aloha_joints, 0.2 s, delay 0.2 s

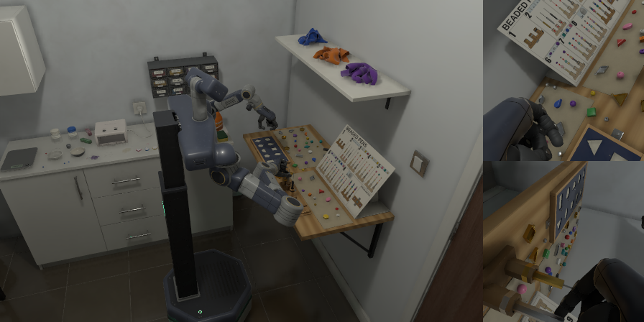R joints 46 74 -111 128 2 -51 4, 450 -33 973, 86 -8 -50, 6 100 -4, 1, tips 16 35 124, 16 57 126, 7 44 66, -10 42 58, -22 41 53. L joints 73 77 -62 112 84 -84 4, 441 260 1064, 0 0 -100, -87 50 0, 13, tips 17 -27 107, 17 -67 108, 6 -43 74, -10 -40 66, -21 -39 59. Torso joints 574. Base. Camera -193 -1367 2062, 24 79 -57, 96 -29 0
[1.273, 1.337, -1.074, 1.954, 1.470, -1.465, 0.074, 0.13, 0.017, -0.027, 0.107, 0.017, -0.067, 0.108, 0.006, -0.043, 0.074, -0.010, -0.040, 0.066, -0.021, -0.039, 0.059, 0.795, 1.293, -1.938, 2.230, 0.037, -0.897, 0.075, 0.01, 0.016, 0.035, 0.124, 0.016, 0.057, 0.126, 0.007, 0.044, 0.066, -0.010, 0.042, 0.058, -0.022, 0.041, 0.053, 0.574, 0.000, 0.000, 0.000]

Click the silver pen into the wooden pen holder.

[1.273, 1.337, -1.074, 1.954, 1.470, -1.465, 0.075, 0.13, 0.017, -0.027, 0.107, 0.017, -0.067, 0.108, 0.006, -0.043, 0.075, -0.010, -0.040, 0.066, -0.021, -0.039, 0.060, 0.807, 1.255, -1.974, 2.210, -0.016, -0.882, 0.078, 0.00, 0.017, 0.049, 0.120, 0.019, 0.043, 0.121, 0.007, 0.045, 0.063, -0.010, 0.043, 0.056, -0.022, 0.042, 0.052, 0.574, 0.000, 0.000, 0.000]
